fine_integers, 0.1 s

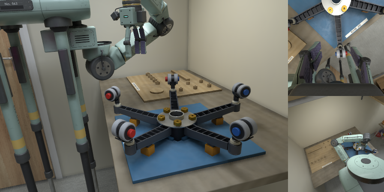R 352 -211 303, 0 0 -100, -68 -73 0, 72. Base. Camera 197 -978 419, 21 91 -35, 97 -25 -6
35151,-21149,30323,29228,-11455,-36,7191,0,0,0

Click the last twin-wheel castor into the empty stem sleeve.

done
